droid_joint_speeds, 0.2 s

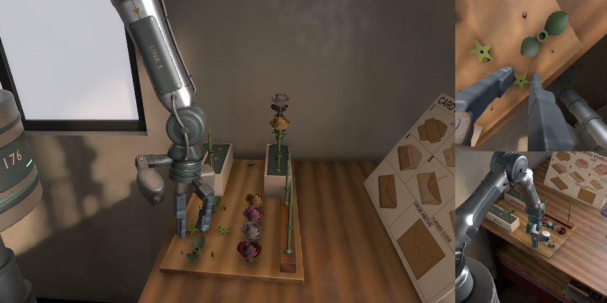R joints 7 65 98 -8 24 -109, 536 -80 845, -11 -4 -99, -94 -32 12, 33. Torso joints 378. Base. Camera 630 -675 1302, 2 91 -41, 100 -4 -4

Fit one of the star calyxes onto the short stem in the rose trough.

[0.00, -0.08, 0.05, 0.02, 0.02, -0.02, 0.69, 0.000, 0.000, 0.000, 0.00]
